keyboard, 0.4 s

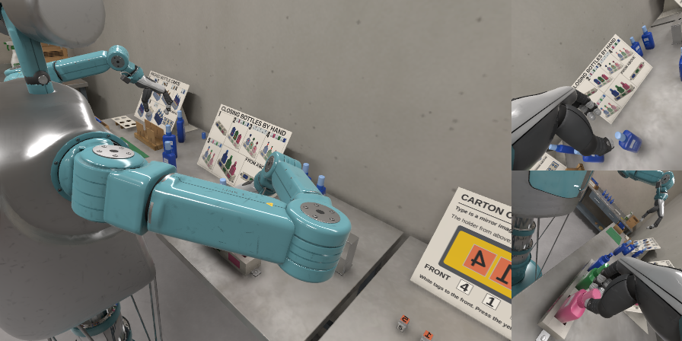R -9 539 672, 0 100 1, -71 0 70, 15, tips 16 33 124, 22 63 125, 4 63 125. L -350 402 1113, 0 100 -1, -86 0 -51, 48, tips 15 -15 124, 21 -78 125, 4 -78 125. Base. Camera 708, 2 50 87, 100 -5 0

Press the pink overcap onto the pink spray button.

R> r15 x15
